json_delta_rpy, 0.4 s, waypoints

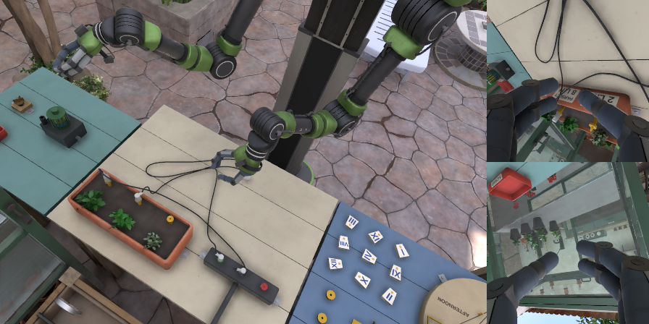R 611 -579 341, 83 -33 -45, 43 89 14, 20, tips 0 -19 145, 12 18 146, -12 18 146. L 539 -70 167, 24 -60 -76, 42 77 -48, 21, tips 0 20 146, 12 -19 146, -12 -19 146. Base. Camera 1002 154 1006, -53 -18 -83, -51 85 14

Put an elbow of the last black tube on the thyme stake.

{"right": {"position": {"x": -0.1, "y": 0.3, "z": 0.2}, "thumb": {"thumb_x": 0.0, "thumb_y": -0.7, "thumb_z": 0.1}, "index": {"index_x": 0.0, "index_y": 0.1, "index_z": -0.1}, "middle": {"middle_x": 0.0, "middle_y": -0.1, "middle_z": 0.0}}, "left": {"position": {"x": -36.2, "y": -13.1, "z": -64.4}, "rotation": {"roll": 19.2, "pitch": 10.5, "yaw": -22.4}, "thumb": {"thumb_x": 0.0, "thumb_y": 0.7, "thumb_z": -0.5}, "index": {"index_x": 0.0, "index_y": -0.3, "index_z": 0.1}, "middle": {"middle_x": 0.0, "middle_y": -0.3, "middle_z": 0.1}}}
